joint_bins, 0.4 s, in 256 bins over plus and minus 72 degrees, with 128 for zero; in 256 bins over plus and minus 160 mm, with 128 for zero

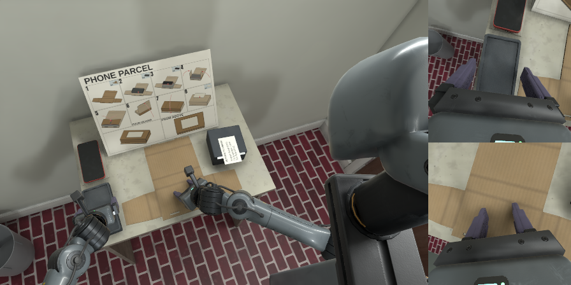R joints 27 4 -71 82 -15 -54 -134, 417 178 821, 41 41 -82, 71 -71 0, 50. L joints -42 39 11 121 -15 -50 -115, 338 442 855, 53 22 -82, 39 -92 0, 94. Torso joints 500. Base. Camera 94 154 1826, 45 -7 -89, 0 -100 8

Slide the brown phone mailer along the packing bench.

126 132 125 135 130 125 130 137 130 128 124 124 133 130 125 255 128 128 128 128
